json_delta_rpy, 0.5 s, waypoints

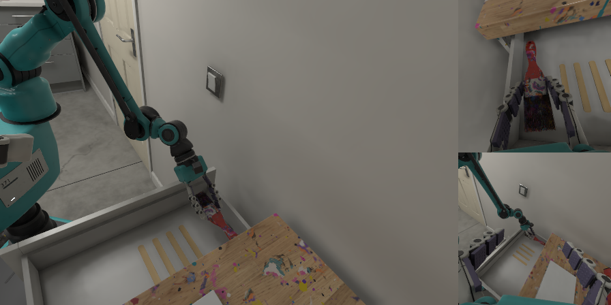R 516 -288 556, 35 81 -46, 93 -36 8, 116. L 709 21 102, 57 -36 -74, -59 -80 -7, 50. Camera 764 -463 723, -4 78 -63, 98 15 13

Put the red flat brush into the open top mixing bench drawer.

{"right": {"position": {"x": -0.3, "y": 0.1, "z": 0.1}, "rotation": {"roll": 0.1, "pitch": -0.1, "yaw": 0.0}}, "left": {"position": {"x": 44.6, "y": -51.8, "z": -64.3}, "rotation": {"roll": -3.5, "pitch": -3.6, "yaw": 0.0}, "grip": 0.35}}
